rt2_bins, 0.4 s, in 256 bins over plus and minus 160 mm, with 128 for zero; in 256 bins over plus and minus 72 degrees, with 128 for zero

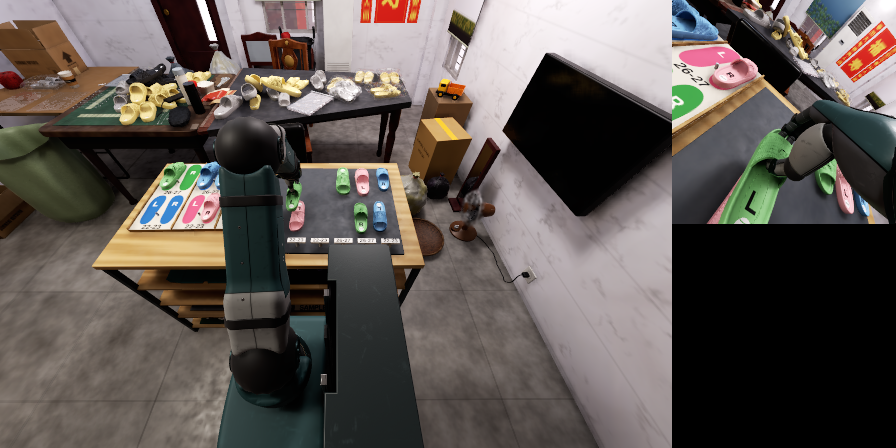R 109 -630 108, 3 -7 -100, 2 -100 7, 32, tips 16 23 124, 21 70 125, 4 70 125. Base. Head -90 50. Camera -61 96 746, 0 -64 -77, -100 0 0

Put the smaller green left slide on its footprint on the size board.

0 128 128 128 128 128 128 210 128 128 128 128 128 128 128 128 128 223 128 128 128 128
